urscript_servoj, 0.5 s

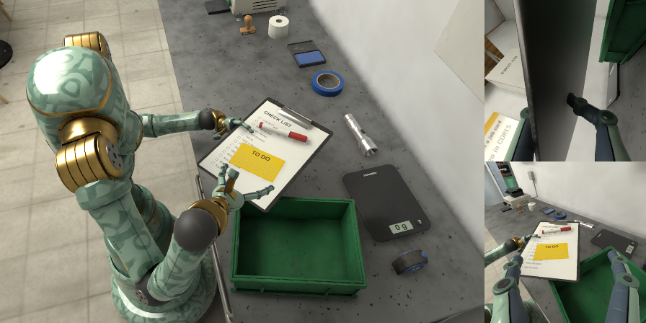R joints 16 39 43 131 97 -97 77, 312 -260 1199, 66 65 -37, 71 -71 0, 83, tips 0 -50 96, 0 49 97. L joints 2 5 -12 100 -65 42 79, 398 -2 1015, 55 -77 33, 21 -26 -94, 0, tips 0 5 93, 0 -3 95. Torso joints 455. Camera 205 -618 1762, 15 57 -81, 97 -26 0
servoj([0.2800, 0.6890, 0.7537, 2.2891, 1.6955, -1.6849, 1.3420]) # right
rq_move(0) # right
set_thumb([0.000, -0.050, 0.096]) # right
set_index([0.000, 0.049, 0.097]) # right
servoj([0.0353, 0.0805, -0.2078, 1.7387, -1.1400, 0.7342, 1.3825]) # left
rq_move(255) # left
set_thumb([0.000, 0.005, 0.093]) # left
set_index([0.000, -0.003, 0.095]) # left
set_torso([0.455])

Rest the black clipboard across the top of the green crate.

servoj([0.2801, 0.6893, 0.7551, 2.2915, 1.6969, -1.6853, 1.3441]) # right
set_thumb([0.000, -0.049, 0.096]) # right
servoj([0.3256, -0.0843, -0.3996, 1.3524, -1.1612, 0.8759, 1.3596]) # left
rq_move(254) # left
set_thumb([0.000, -0.024, 0.066]) # left
set_index([0.000, 0.031, 0.041]) # left
